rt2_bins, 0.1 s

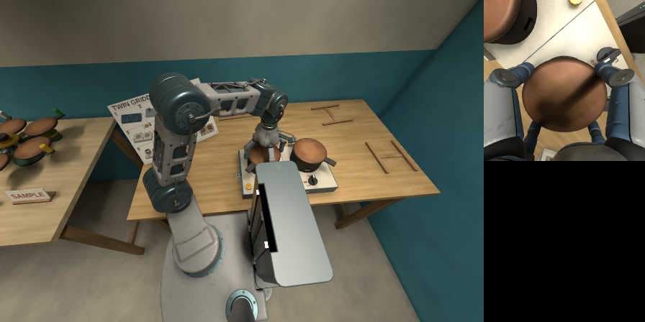R -208 -344 135, 0 0 -100, 99 13 0, 138, tips 0 -79 158, 79 0 158, 0 79 159, -78 0 159. Base. Head -96 55. Camera -68 91 708, -6 -57 -82, -100 10 0

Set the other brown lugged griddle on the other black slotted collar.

0 128 128 127 128 128 128 61 128 109 127 159 128 129 127 157 129 99 128 129 128 128 128 128 128
